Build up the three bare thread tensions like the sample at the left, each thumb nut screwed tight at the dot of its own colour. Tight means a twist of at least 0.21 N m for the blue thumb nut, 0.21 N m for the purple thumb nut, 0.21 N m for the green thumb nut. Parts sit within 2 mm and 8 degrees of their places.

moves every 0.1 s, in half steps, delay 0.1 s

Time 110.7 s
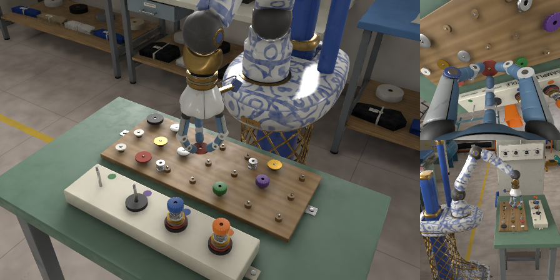C538 R498627415500600500515500401024t500480646i517509646m483510647e538524473

R426472422
R424480423
R426490422
R431500429
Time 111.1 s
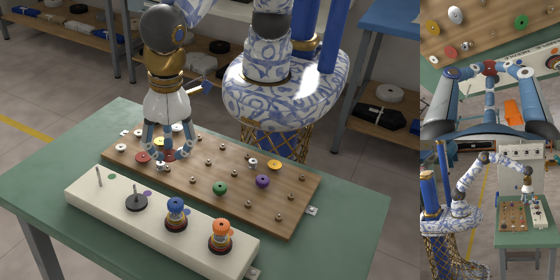C538 R482620399500600501515501401024t500480646i517509646m483510647e530535460

R442508439
R461514459
R478516477
R491510491
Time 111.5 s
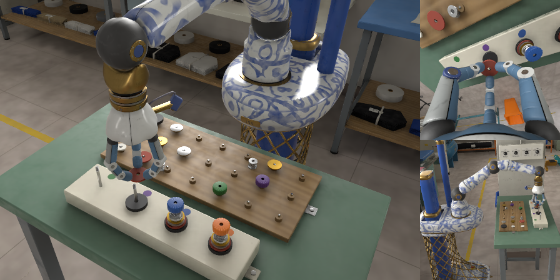C538 R470621386500600501515501401024t500480646i517509646m483510647e518551450

hold
hold
R500500500498500501500
hold
